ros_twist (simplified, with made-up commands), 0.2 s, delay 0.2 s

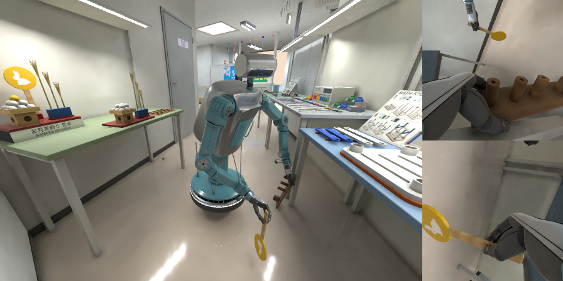R 461 -209 313, 59 -59 -54, 65 75 -11, 2, tips 15 37 124, 21 54 126, 4 54 125. L 494 314 281, 46 10 -88, -28 96 -4, 70, tips 14 -5 125, 21 -94 125, 4 -87 126. Base. Camera 614 -874 1036, -57 73 -37, 79 61 -1

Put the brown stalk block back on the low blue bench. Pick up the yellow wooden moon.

right_twist: {linear: {x: 0.000, y: 0.000, z: 0.000}, angular: {x: 0.00, y: 0.00, z: 0.00}}
right_gripper: {position: 0.000}
right_thumb: {thumb_x: 0.000, thumb_y: 0.000, thumb_z: 0.000}
right_index: {index_x: 0.000, index_y: 0.000, index_z: 0.000}
right_middle: {middle_x: 0.000, middle_y: 0.000, middle_z: 0.000}
left_twist: {linear: {x: 0.010, y: 0.001, z: -0.005}, angular: {x: 0.00, y: 0.00, z: 0.00}}
left_gripper: {position: 0.055}
left_thumb: {thumb_x: 0.001, thumb_y: 0.005, thumb_z: 0.000}
left_index: {index_x: -0.003, index_y: -0.005, index_z: 0.000}
left_middle: {middle_x: 0.000, middle_y: 0.000, middle_z: 0.000}
cmd_vel: {linear: {x: 0.000, y: 0.000}, angular: {z: 0.00}}
